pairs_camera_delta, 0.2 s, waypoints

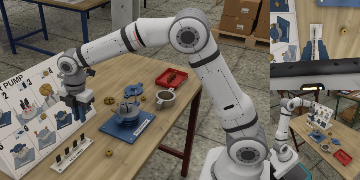R -197 99 943, 0 84 54, 91 22 -35, 16. Camera 725, 0 -84 -55

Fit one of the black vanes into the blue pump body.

position x=-1 y=+36 z=+22 rotation rx=+0.0 ry=+4.3 rz=+3.1
